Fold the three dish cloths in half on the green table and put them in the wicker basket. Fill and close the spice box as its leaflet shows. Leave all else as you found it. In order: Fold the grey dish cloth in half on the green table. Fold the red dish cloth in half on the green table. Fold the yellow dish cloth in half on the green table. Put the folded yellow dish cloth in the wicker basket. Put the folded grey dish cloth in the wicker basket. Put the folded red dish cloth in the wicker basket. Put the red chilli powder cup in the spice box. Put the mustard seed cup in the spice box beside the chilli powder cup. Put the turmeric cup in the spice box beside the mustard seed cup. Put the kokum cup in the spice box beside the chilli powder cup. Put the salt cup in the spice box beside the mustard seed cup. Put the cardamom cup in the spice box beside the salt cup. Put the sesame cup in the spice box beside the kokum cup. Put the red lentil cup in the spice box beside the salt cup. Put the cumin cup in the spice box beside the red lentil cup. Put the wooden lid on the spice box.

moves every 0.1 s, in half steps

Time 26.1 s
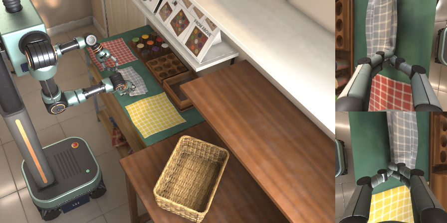C548 R459852605516583553577456545000t500496643i512501643m488509646e381799534 L434852650554583488423544454000t500505643i512497644m488492646e335799616

R485508490502500498500 L483510490
R485508490 L485508490502500498500
R485510490500500498500 L485506490502500498500
R485508492500500498500 L487506493502500498500
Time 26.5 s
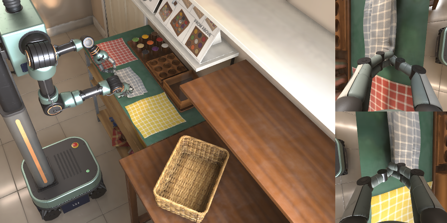C548 R456854603517583553577455545000t500496643i512501643m488509646e377799532 L431854648555583489423546455000t500505643i512497644m488492646e331799614

R487506493502500498500 L487508493
R487506493502500498500 L487506493500500498500
R489506493 L489504493
R494502497500500498500 L492502495
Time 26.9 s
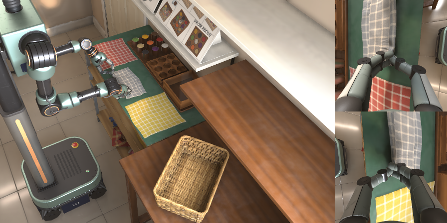C548 R454856601518582554576453545000t500496643i512501643m488509646e375799531 L429855647556582489424546455000t500505643i512497644m488492646e328799612

hold
R498498500
hold
Rt500509495
Rt500504498i500501500m500493497 Lt500496498i500501500m500506498
R498496498t500495501i500508502m500501499 Lt500505501i500493502m500498500
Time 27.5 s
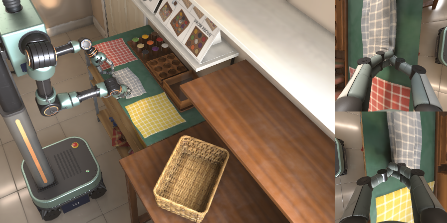C548 R454856602518582554576453545000t500496643i512503644m488509646e374799531 L429855647556582489424546455000t500505643i512497644m488492646e328799612

Rt500488502i500513503m500506500 Lt500511503i500488503m500493501
Rt500487503i500512503m500507501 Lt500512502i500489502m500492501
Rt500491502m500506501 Lt500509502
Rt500497501 Lt500504500
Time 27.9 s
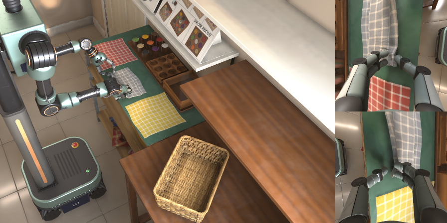C548 R454855601518582554576453545014t500483646i512515647m488515647e374799531 L429855647556582489424546455015t500517646i512485646m488485647e328799612

Lt500501500m500499500
Rt500497500i500504500m500504500 L498496500t500504500i500495500m500496500
R498496500t500495500i500506500m500505500 Lt500505500i500494500m500495500
R498494500t500497500i500503500m500503500 L498494500t500504500i500496500m500496500
R498494500t500492500i500508500m500508500 L498492498t500507500i500493500m500493500
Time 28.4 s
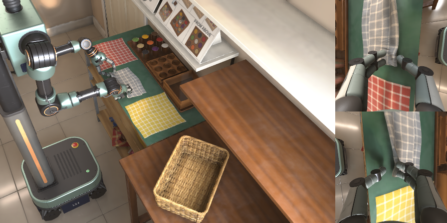C548 R454855601518582554576453545022t500480646i512519647m488519647e374799531 L429855647556582489424546455023t500521645i512480646m488481647e328799612

R496492498t500497500i500503500m500503500 L498492498t500504500i500496500m500496500
R496490498t500492500i500508500m500508500 L496490498t500507500i500493500m500493500
R494488497 L494490497i500495500
R494486497 L494488495m500496500
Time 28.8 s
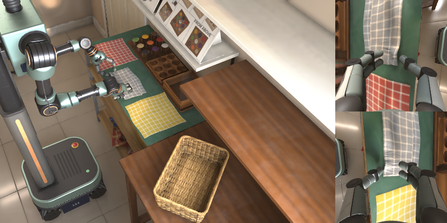C548 R453854601518582554576453545034t500474646i512525647m488525647e373799531 L428853646556582489424546455035t500527645i512475646m488475647e328799611

R496486498 L496484498t500501500
R504482500498500504500 L500480500500500502500
R510476505495500508500 L506478503497502508500
R517472510495500510500 L511472507495500511500
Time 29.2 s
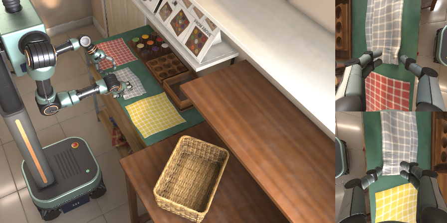C548 R454850601516583553577456546040t500471646i512528647m488528647e375799532 L428850646554583488422544455039t500529645i512472646m488472647e329799611

R521470512493500513500 L517470512493500511500
R525472513490500515500 L519472512491500513500
R527476515490500515500 L521478512490500515500
R530480519492500515500 L527480515490500517500
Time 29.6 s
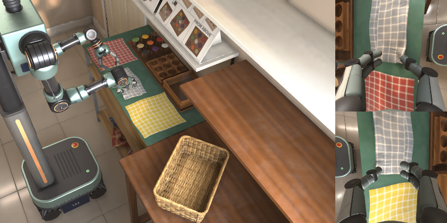C548 R459844604507588547582467548040t500471646i512528647m488528647e385799538 L433844649546587483419533452040t500529645i512472646m488472647e338799617

R532484520492500515500 L532484518490500517500
R536486520490500515500 L534484520490500515500
R536488520490500515500 L534488522492500515500
R534490520492500515500 L536490522492500515500
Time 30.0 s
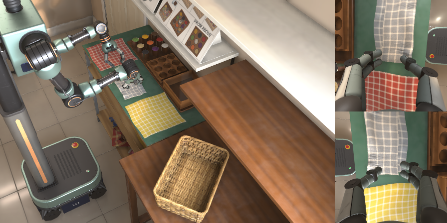C548 R467842609497591541585480549040t500471646i512528647m488528647e400796544 L440842653534591477415519451040t500529645i512472646m488472647e351797627

R532492520493500513500 L534492520493500513500
R528492517493500511500 L530492517493500511500
R523494513495500510500 L525494515495500508500
R513496507 L515496510498500504500
